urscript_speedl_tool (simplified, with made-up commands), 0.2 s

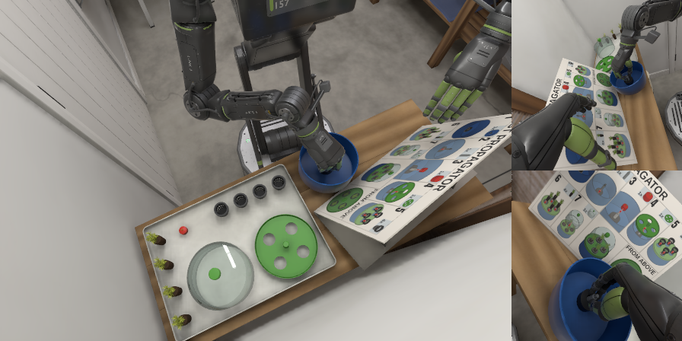R 125 762 324, 3 100 -2, 76 -4 -65, 5, tips 15 35 124, 24 56 126, 6 55 126, -10 42 58, -21 41 53. L 367 593 405, 1 100 -1, 61 0 80, 96, tips 15 12 123, 21 -106 124, 4 -106 125, -13 -107 122, -28 -104 102. Base. Camera 811, -9 93 37, 100 9 0

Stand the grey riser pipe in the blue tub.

right: speedl(in_tool([0.000, 0.000, 0.000, 0.00, 0.00, 0.00]), a=5)
right: rq_move(225)
right: set_thumb([0.000, -0.028, 0.001])
right: set_index([0.002, 0.026, 0.000])
right: set_middle([0.000, 0.031, 0.001])
right: set_ring([0.000, 0.000, 0.000])
right: set_little([0.000, 0.000, 0.000])
left: speedl(in_tool([0.000, 0.000, 0.000, 0.00, 0.00, 0.00]), a=5)
left: rq_move(0)
left: set_thumb([0.000, 0.000, 0.000])
left: set_index([0.000, 0.000, 0.000])
left: set_middle([0.000, 0.000, 0.000])
left: set_ring([0.000, 0.000, 0.000])
left: set_little([0.000, 0.000, 0.000])
set_base([0.000, 0.000, 0.00])
